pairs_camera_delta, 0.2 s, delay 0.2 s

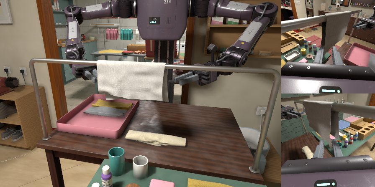R -175 -62 785, 66 47 -59, -74 24 -63, 22. L 147 -47 709, -92 32 -24, -35 -33 88, 22. Base. Camera 510, 0 -94 -35

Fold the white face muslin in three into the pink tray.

R: position x=+14 y=+10 z=-17 rotation rx=-0.4 ry=+0.1 rz=-0.2 | L: position x=-23 y=+7 z=-11 rotation rx=-0.1 ry=+0.1 rz=+0.1 | base forward=+0 left=+0 turn_left=+0.0
